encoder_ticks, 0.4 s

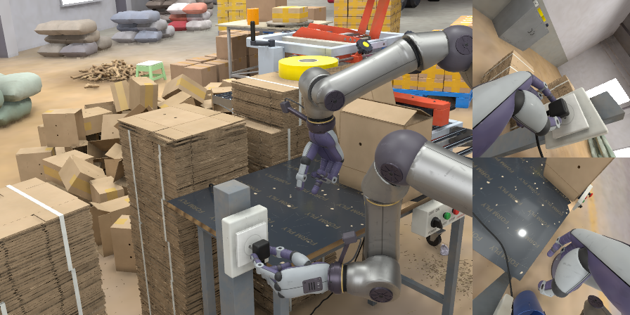R joints -21 47 75 -27 74 151, 589 -125 190, 24 41 -88, -40 -79 -47, 30, tips 16 15 137, 26 87 138, 6 37 99, -11 31 88. L joints -20 73 107 27 -88 78, 642 63 99, 86 -50 3, -50 -85 16, 7, tips 16 -29 136, 24 -73 138, 5 -32 78, -11 -28 70. Camera 305 1003 696, 36 -87 -34, -93 -37 -4
1806,2580,2907,1746,2886,3762,30,16,15,137,26,87,138,6,37,99,-11,31,88,1822,2875,3262,2357,1049,2936,7,16,-29,136,24,-73,138,5,-32,78,-11,-28,70

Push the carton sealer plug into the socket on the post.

1806,2581,2907,1746,2886,3762,30,17,15,137,25,87,138,5,37,99,-11,31,87,1821,2877,3249,2357,1059,2930,0,23,-61,124,21,-41,123,5,-31,79,-11,-28,70
